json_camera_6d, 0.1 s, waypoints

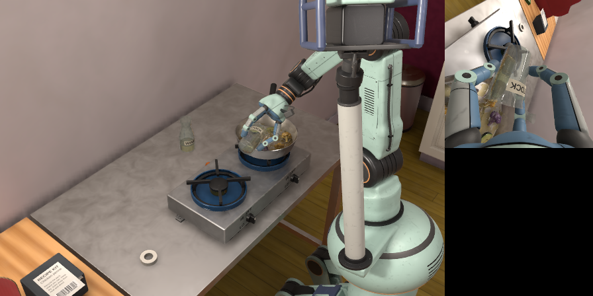R 81 -36 1540, -66 74 -7, -75 -66 5, 48, tips 0 -45 149, 22 15 148, -20 15 148. Base. Camera 1137, -1 -79 -62
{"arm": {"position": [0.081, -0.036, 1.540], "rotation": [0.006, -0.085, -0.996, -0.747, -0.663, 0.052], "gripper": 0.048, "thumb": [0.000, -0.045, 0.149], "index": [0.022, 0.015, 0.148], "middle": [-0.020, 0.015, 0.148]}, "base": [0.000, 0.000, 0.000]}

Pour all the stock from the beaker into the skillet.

{"arm": {"position": [0.083, -0.038, 1.543], "rotation": [0.035, -0.159, -0.987, -0.727, -0.681, 0.084], "gripper": 0.033, "thumb": [0.000, -0.021, 0.145], "index": [0.010, 0.000, 0.142], "middle": [-0.009, 0.003, 0.142]}, "base": [0.000, -0.001, -0.001]}
